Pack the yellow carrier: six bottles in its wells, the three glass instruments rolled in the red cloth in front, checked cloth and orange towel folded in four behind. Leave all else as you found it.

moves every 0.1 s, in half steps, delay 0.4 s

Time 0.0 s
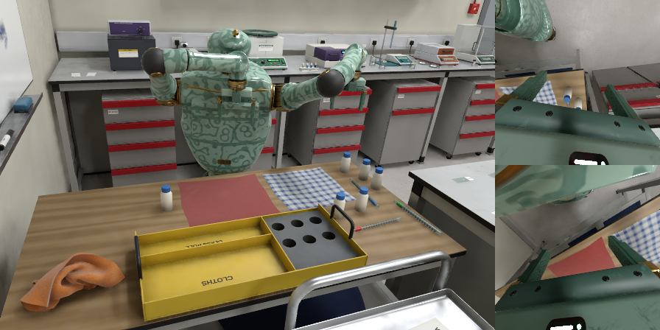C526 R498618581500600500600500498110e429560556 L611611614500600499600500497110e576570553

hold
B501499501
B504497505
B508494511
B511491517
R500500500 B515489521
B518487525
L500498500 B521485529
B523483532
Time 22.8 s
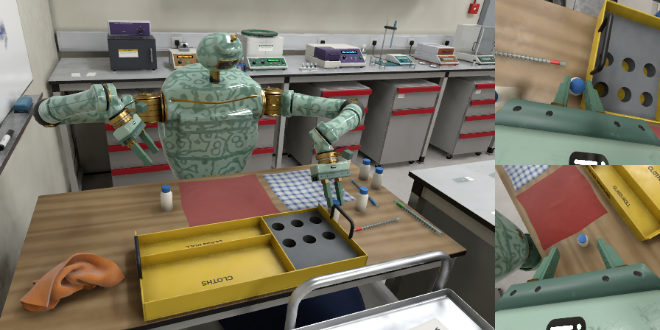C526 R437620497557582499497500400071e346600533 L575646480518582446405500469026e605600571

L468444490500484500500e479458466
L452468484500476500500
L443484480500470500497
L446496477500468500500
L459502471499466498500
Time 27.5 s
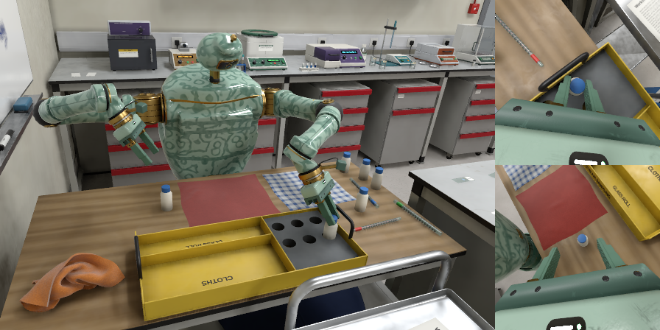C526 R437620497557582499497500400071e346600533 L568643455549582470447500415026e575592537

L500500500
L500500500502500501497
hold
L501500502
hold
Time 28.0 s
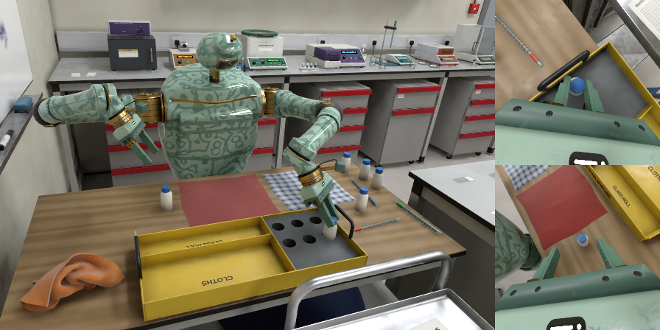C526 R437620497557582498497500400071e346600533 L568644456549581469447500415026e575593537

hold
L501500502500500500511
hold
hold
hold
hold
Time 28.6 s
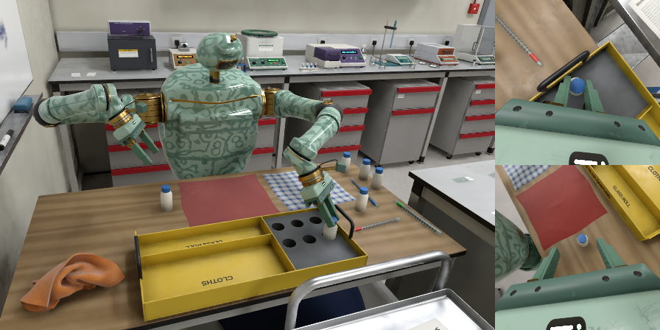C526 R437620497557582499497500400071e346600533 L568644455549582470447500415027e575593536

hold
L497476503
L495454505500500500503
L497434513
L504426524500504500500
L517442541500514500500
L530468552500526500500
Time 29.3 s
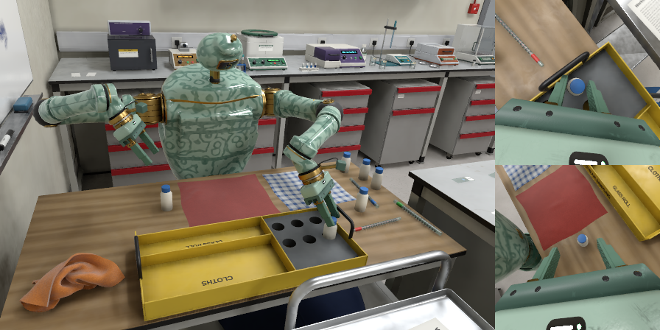C526 R437620497557582499497500400071e346600533 L567641456549582470447500415037e575592537

L541484562500532500500
L542488567500532500500
L543490571500532500500
L543492569500532500500
L547500568501530502500
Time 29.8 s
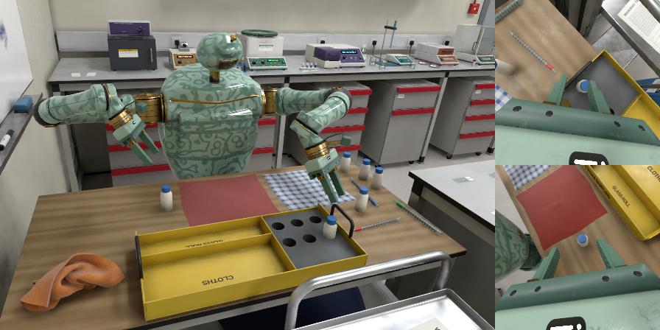C526 R437620497557582499497500400071e346600533 L571628465544582463436500423040e583583545

L550506565502528501504
L554512562502524499500
L553518561500522500500
L554522558500520500500
L554524558500520500503
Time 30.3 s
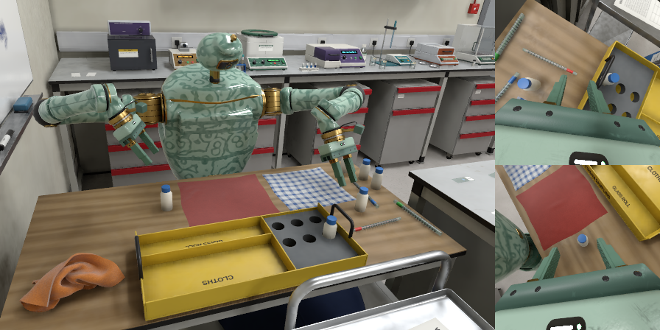C526 R437620497558582499497500400071e346600533 L583627483532582452417500444040e602586569

L548520549500518500500
L540516541500514500500
L528510530500510500500
L518506522500506500500
L509504512
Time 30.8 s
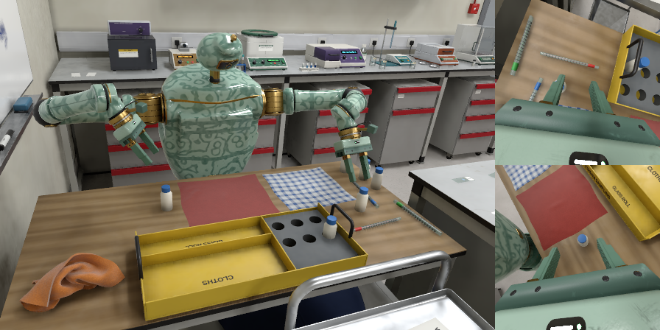C526 R437620497557582499497500400071e346600533 L598632498522582447408500462047e610594594

hold
hold
L500498500
hold
hold
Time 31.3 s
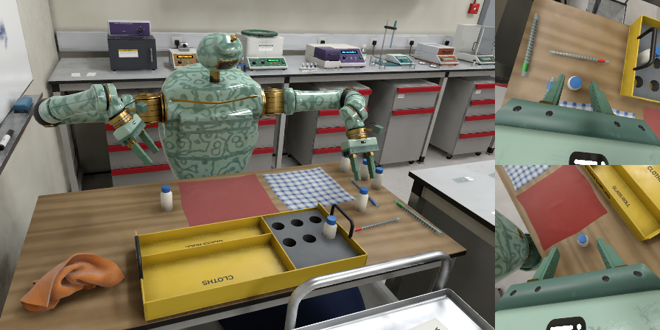C526 R437620497557582499497500400071e346600533 L603635504518582445405500468047e610598605

L500498500
L500498500500502500500
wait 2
L501510498
L502522493500498500497
L502532491
L502536491500500500497
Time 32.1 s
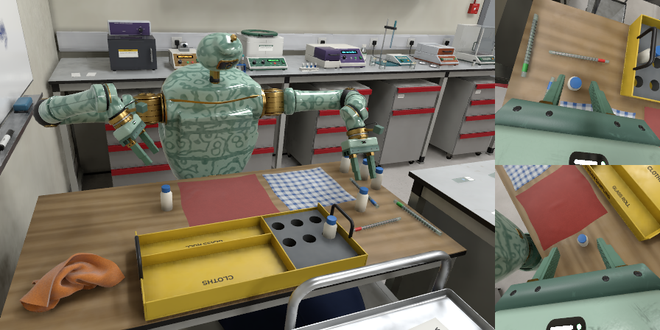C526 R437620497557582499497500400071e346600533 L603635504518582446405500469047e610598604

L502534493
L501528496
L500522500
L500514500
hold
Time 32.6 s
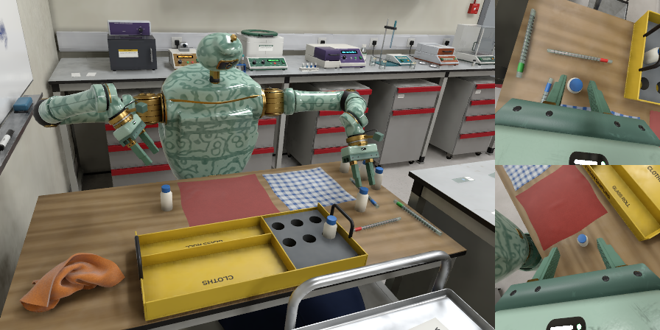C526 R437620497557582499497500400071e346600533 L604641502518582446405500468041e611599603

hold
hold
L499500502500500500497
hold
L500500500500500500497
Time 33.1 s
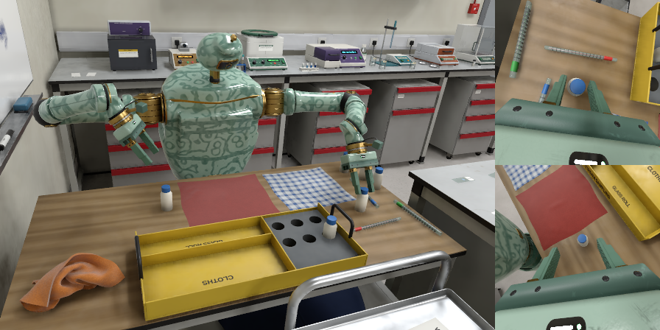C526 R437620497557582499497500400071e346600533 L604646501518582446405500468041e611600602

L500498500
L500498500500500500497
hold
L500498500500500500497
hold
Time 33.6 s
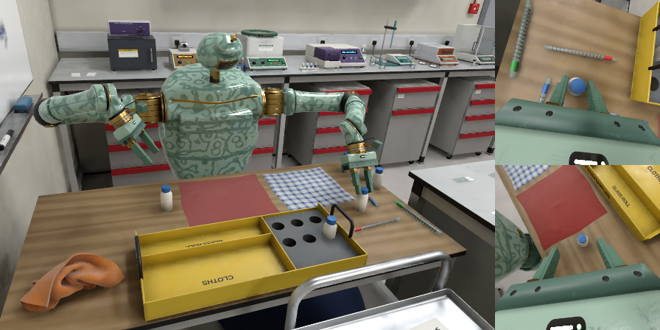C526 R437620497557582499497500400071e346600533 L604646501518582446405500468035e611600602

L499498502500500500497
hold
L501500502500500500497
hold
L500500500500500500497
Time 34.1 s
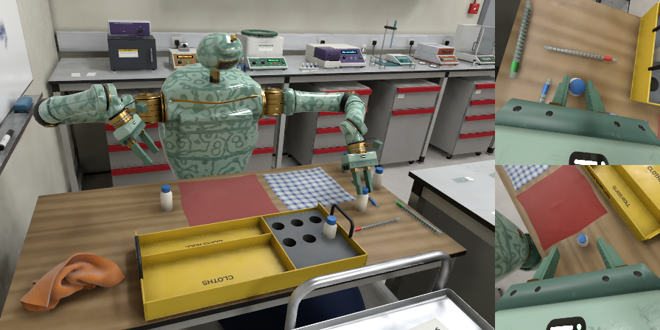C526 R437620497557582499497500400071e346600533 L604646501518582446405500468029e611600602

L500500500500500500497
L500500500500500500497
L500500500500500500497
L500500500500500500497
L500500500500500500497
hold
L500490500
L500468500498500501497
L498444501
L496426501e499476496
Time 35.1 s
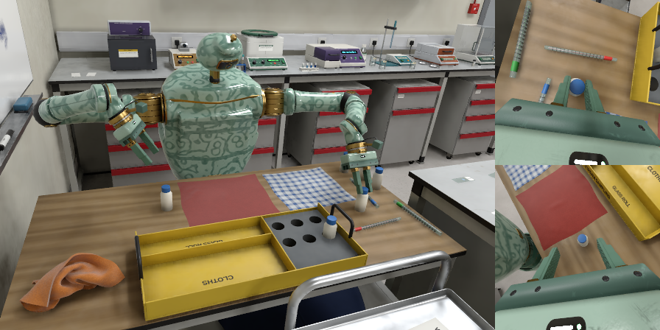C526 R437620497557582499497500400071e346600533 L604646501518582446405500468026e611600602

L484422494e498470484
L464430482
L444452475
L430474469
L423490466
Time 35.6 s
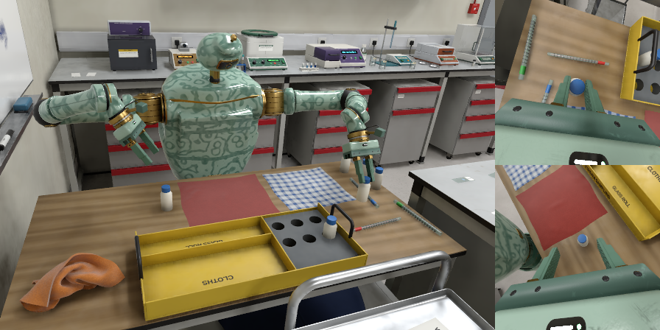C526 R437620497557582499497500400071e346600533 L603634501518582445405500468026e611598602

L420496463
L421498465
L421498465e478476433
L421498465
L422498464
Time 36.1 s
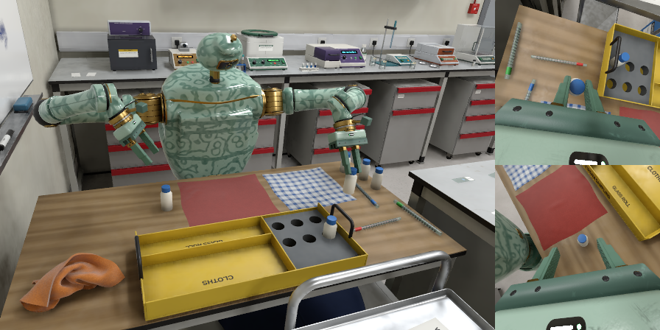C526 R437620497557582499497500400071e346600533 L587625494518582446405500468026e609591590

L421500465500502500497
L421498465
L422498463
L425500460
L432504452
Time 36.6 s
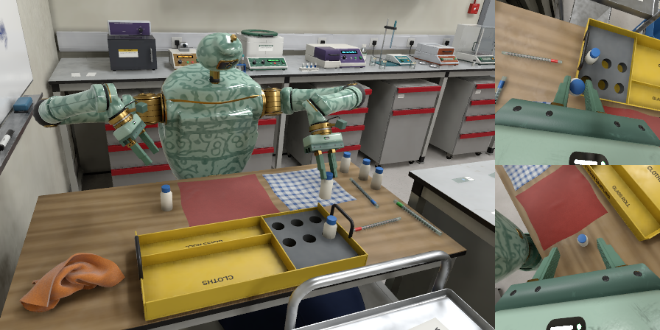C526 R437620497557582498497500400071e346600533 L566625484518582446405500468026e603586572

L440506443
L448508435
L455512429
L464514433498500501500
L474510441
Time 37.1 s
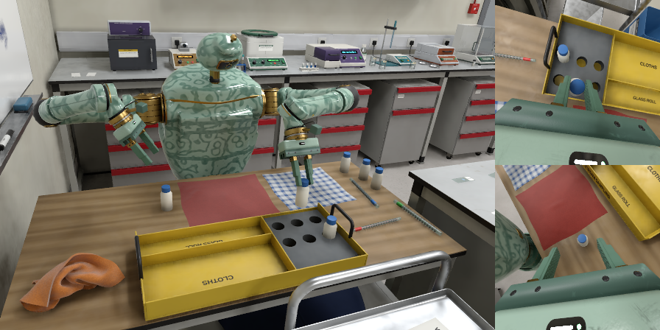C526 R437620497557582498497500400071e346600533 L546626473518582446405500469026e591583554

L482506453
L487504466
L493504481
hold
L500498500
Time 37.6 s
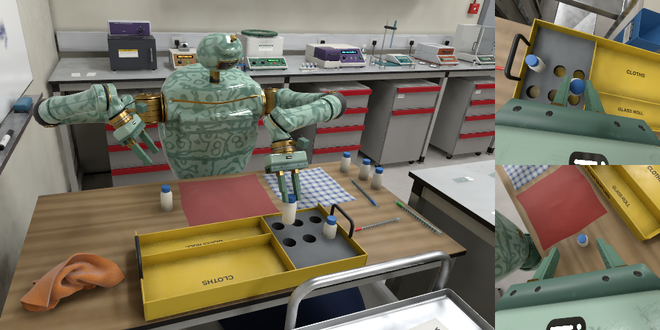C526 R437620497557582499497500400071e346600533 L536629456518582446405500468026e577585540

hold
hold
L504502493
L509508481
L512516474500500500497
L513520472
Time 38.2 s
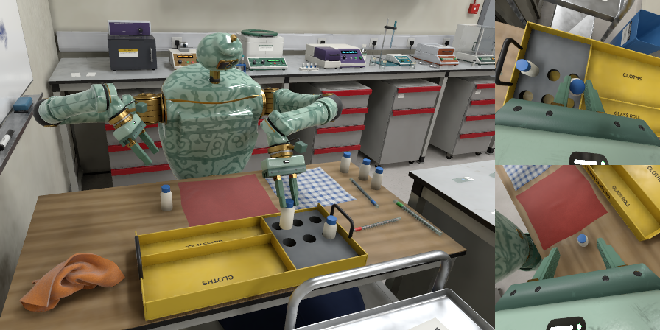C526 R437620497557582499497500400071e346600533 L535630452518582445405500469026e573586537

L509522479500500500500
L505524488
L501520498500500500500
L501514502
L499506502
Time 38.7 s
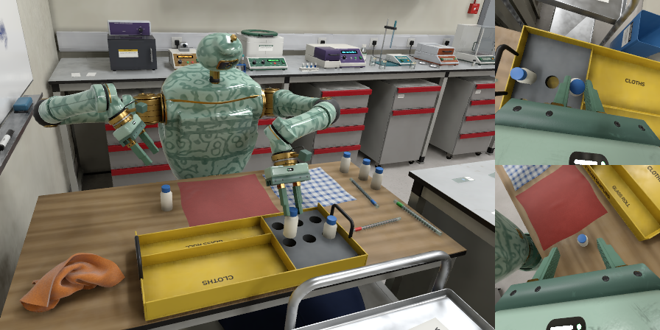C526 R437620497557582499497500400071e346600533 L537633446518582445405500469026e572589535

hold
L500498500
hold
hold
L499504502
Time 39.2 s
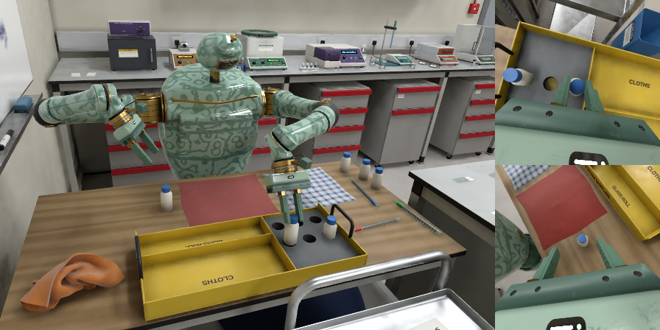C526 R437620497557582499497500400071e346600533 L537637446518582446405500469026e571592534

L501508502
L501510502
L500510500
L500512500
L500510500
L501508502
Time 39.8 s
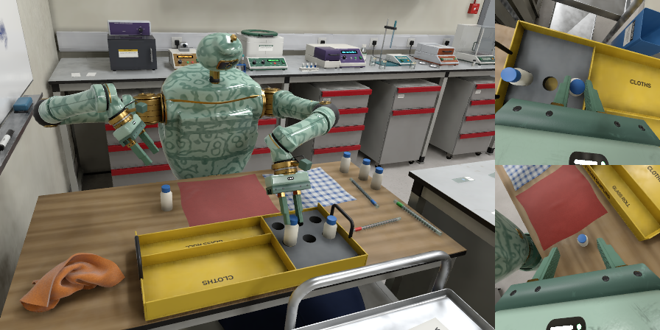C526 R437620497557582499497500400071e346600533 L537639445518582446405500469026e571593534

L501510502
L501510502
L501510502
L501510502
L500510500
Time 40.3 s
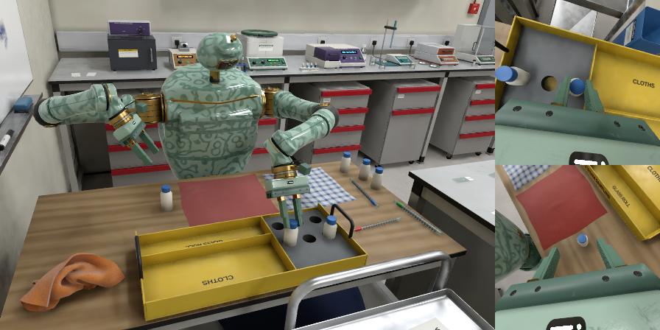C526 R437620497557582499497500400071e346600533 L537642445518582445405500469026e571594534

L500510500
L501498502
hold
L500498500
L500498500500500500497
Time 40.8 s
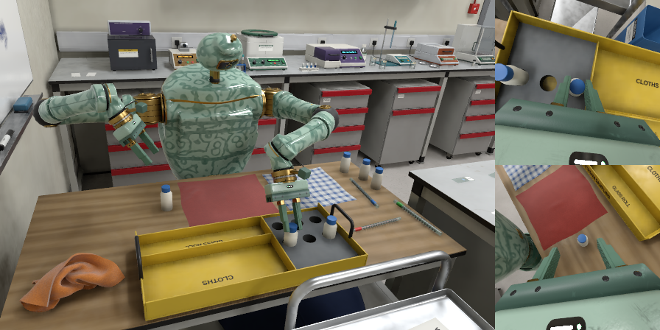C526 R437620497557582499497500400071e346600533 L537644445518582445405500469026e571596534

hold
hold
L501498502500500500511
hold
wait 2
L497478503
